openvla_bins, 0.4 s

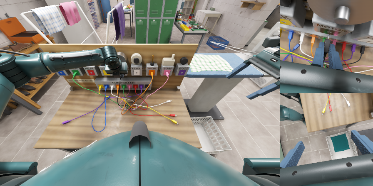R 403 -33 376, -43 61 66, -1 -74 68, 110. L -121 -110 586, 0 20 98, 100 0 0, 12. Base. Head 0 49. Camera 576, 0 -66 -75

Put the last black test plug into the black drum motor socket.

128 128 128 128 128 128 255 128 122 133 128 128 128 0 128 128 128 128 128
